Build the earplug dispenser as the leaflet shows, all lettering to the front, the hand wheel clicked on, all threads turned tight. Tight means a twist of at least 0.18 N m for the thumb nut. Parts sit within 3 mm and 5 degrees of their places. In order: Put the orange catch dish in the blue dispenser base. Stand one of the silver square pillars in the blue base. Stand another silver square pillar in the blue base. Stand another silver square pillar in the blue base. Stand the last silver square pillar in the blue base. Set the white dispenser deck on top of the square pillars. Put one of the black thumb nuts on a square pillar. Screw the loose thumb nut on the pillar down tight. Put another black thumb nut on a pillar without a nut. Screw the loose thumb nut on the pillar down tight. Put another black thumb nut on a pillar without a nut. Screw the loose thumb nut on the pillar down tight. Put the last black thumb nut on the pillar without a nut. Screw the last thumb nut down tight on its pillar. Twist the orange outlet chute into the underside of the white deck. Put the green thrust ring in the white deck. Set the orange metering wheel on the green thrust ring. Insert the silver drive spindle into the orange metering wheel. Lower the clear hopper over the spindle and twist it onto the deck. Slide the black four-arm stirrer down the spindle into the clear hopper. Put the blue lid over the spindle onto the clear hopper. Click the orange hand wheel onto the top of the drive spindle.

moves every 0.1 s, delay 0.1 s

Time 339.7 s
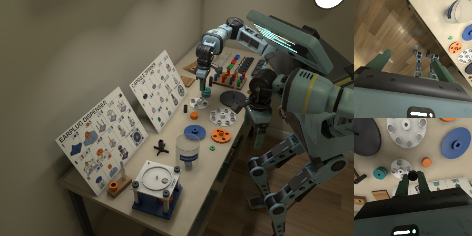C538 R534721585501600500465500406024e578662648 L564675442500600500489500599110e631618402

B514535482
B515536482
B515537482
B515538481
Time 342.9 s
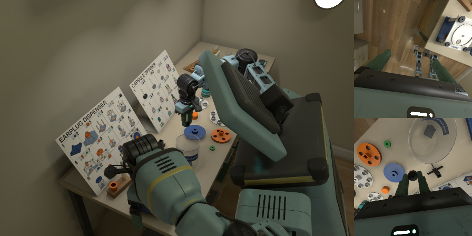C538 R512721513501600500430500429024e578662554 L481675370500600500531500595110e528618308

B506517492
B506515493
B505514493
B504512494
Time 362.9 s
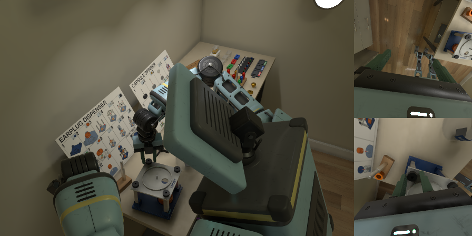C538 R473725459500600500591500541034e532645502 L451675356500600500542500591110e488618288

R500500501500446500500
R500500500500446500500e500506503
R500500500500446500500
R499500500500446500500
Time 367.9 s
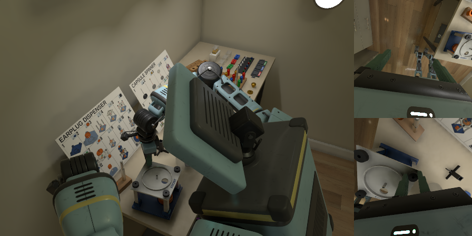C538 R472725459499600501488499599025e532651505 L451676356500600500542500591110e488618288

R502500500499554499500e501491497
R502500500500554499500
R502500499500554499500
R502500499500554499500
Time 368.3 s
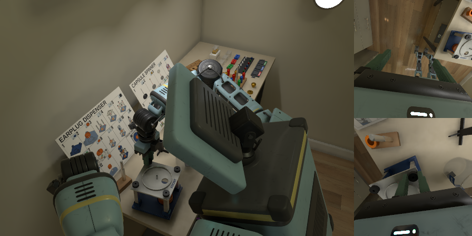C538 R472725459499600500555500583025e532649504 L451675356500600500542500591110e488618288

R502500499500554499500e499488493
R501500499500554499500
R501500499500554499500
R501500499500554499500
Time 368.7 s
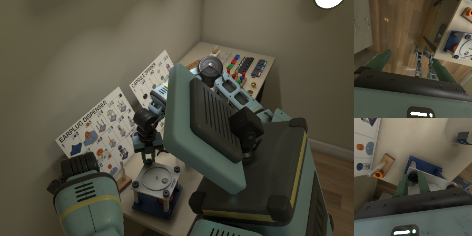C538 R472725459499600500598501518025e532645502 L451675356500600500542500591110e488618288

R501500499500550499510
R501499500500531498509
R500499500500511499500
hold
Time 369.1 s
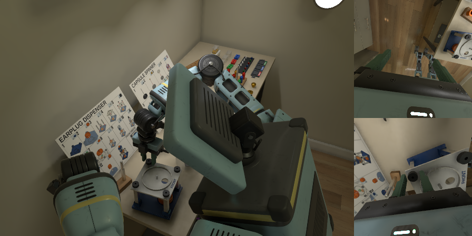C538 R473725459500600500588500452034e532641499 L451675356500600500542500591110e488618288

R500501500500496500500
R500500500500478500500e500503502
R500500500500458500500
R500500500500448500500
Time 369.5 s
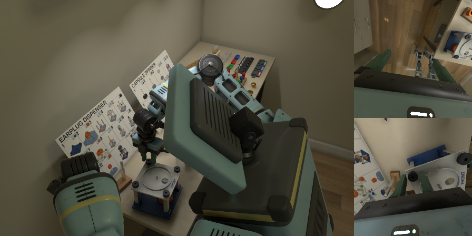C538 R473725459500600500593500464034e532642500 L451675356500600500542500591110e488618288

R500500500500446500500
R500500500500446500500e500509505
R500500500500446500500
R500500500500446500500
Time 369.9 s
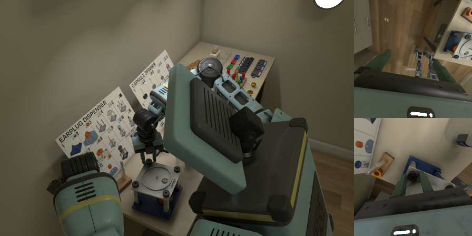C538 R473725459500600500591500541034e532646502 L451675356500600500542500591110e488618288

R500501500500446500500e500509504
R500500500500447500500
R500500500500447500500
R500500500500446500500e500507503
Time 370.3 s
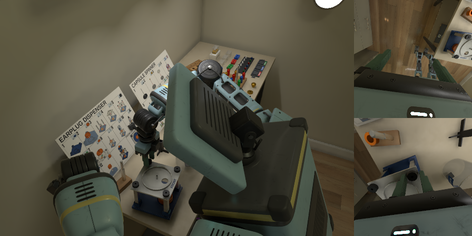C538 R473725459500600500525500597034e532651505 L451675356500600500542500591110e488618288

R500500500500446500500
R500500500499446500500
R500501500499446500500e502507504
R499500500500446500500
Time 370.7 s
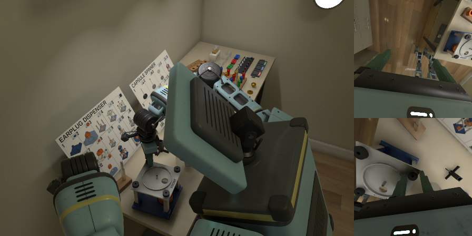C538 R473725459499600500447500585034e532654506 L451675356500600500542500591110e488618288

R500500500500446500500
R500500500500446500500
R500500500500447500500e502504503
R500500500500447500500
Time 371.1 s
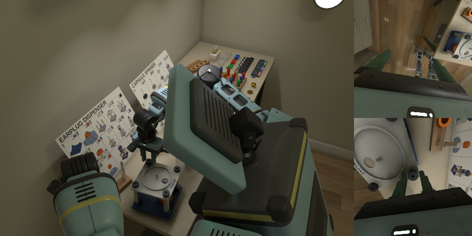C538 R473725459499600500402499520034e532657507 L451675356500600500542500591110e488618288

R500500500500446500500
R500501500500446500500e500505502
R500500500499446500500
R500500500500446500500
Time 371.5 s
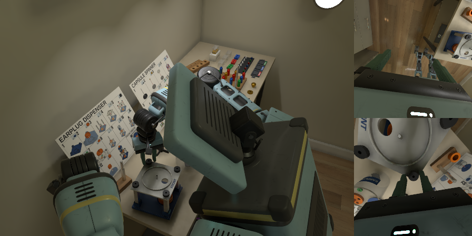C538 R473725459499600500417499444034e532660508 L451676356500600500542500591110e488618288

R500500500500446500500e500504501
R500500500500447500500
R500500500500447500500
R500500500500446500500
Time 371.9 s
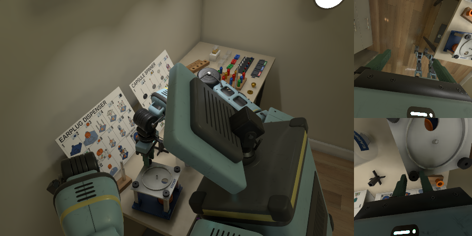C538 R473725459500600499483499401034e532662508 L451675356500600500542500591110e488618288

R500500500500450500500e499503500
R500500500500468500500
hold
hold
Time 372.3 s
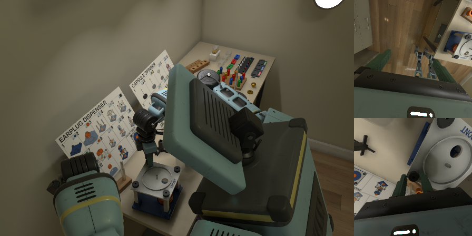C538 R473725459500600500540500408034e532663508 L451675356500600500542500591110e488619288

R500501500500500500480
hold
hold
hold
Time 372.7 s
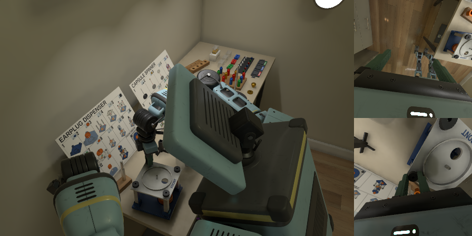C538 R473725459500600500540500409024e532663508 L451675356500600500542500591110e488619288

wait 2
R500500500500523500500
R500500500500545500500e500496499
R500500500500553500500
R500500500500553500500
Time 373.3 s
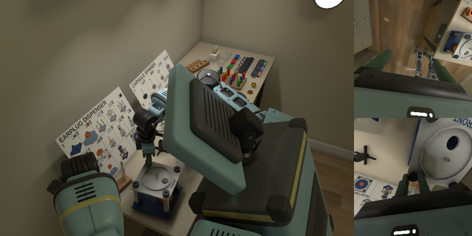C538 R473725459500600499499499400024e532662508 L451675356500600500542500591110e488618288

R500500500500554500500e500495499
R500500501500554500500
R500500501500554499500e500491499
R500500501501554499500
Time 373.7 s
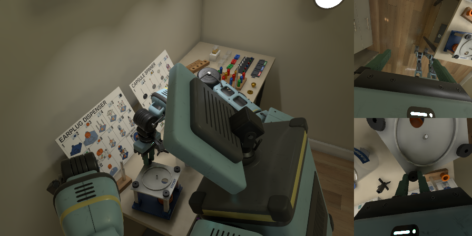C538 R473725459499600499435499424024e532661508 L451676356500600500542500591110e488618288

R501500500501554499500
R501500501501554500500
R501500501500554499500e499493497
R501500501500554499500
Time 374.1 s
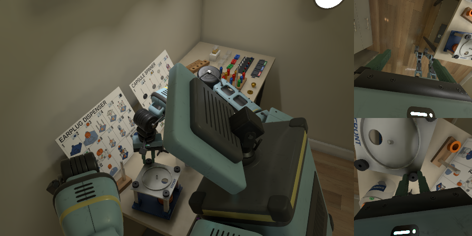C538 R472725459499600499400498494024e532658507 L451675356500600500542500591110e488618288

R502500501501554499500
R502500501501554499500
R502500501500554499500e499491496
R502500501500554499500
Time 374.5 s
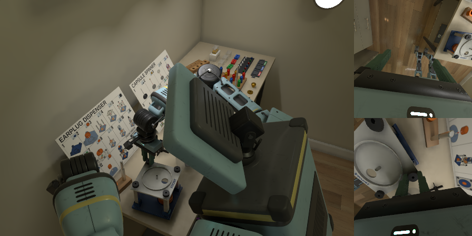C538 R472725459498600500427499568024e532655507 L451675356500600500542500591110e488618288

R502500500500554499500
R502500500500554498500
R502500500500554498500e498491495
R502500500500554499500
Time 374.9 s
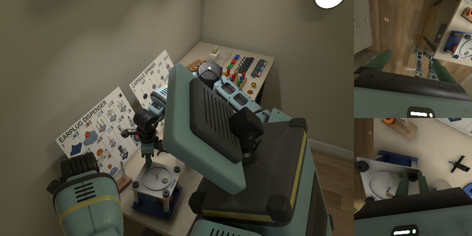C538 R472725459499600500509500600024e532651505 L451675356500600500542500591110e488618288

R502500500500554500500
R502500499500554499500e499491495
R502500499500554499500
R502500499500553499500
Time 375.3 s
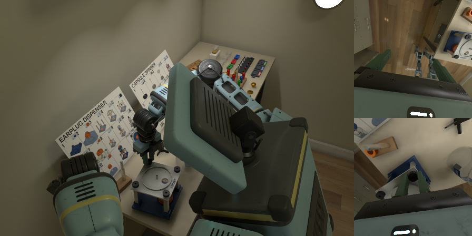C538 R472725459499600500578501563024e532647503 L451676356500600500542500591110e488618288

R501500499500554499500e499488493
R501500499500554499500
R501500499500554498500
R501500499500550498510
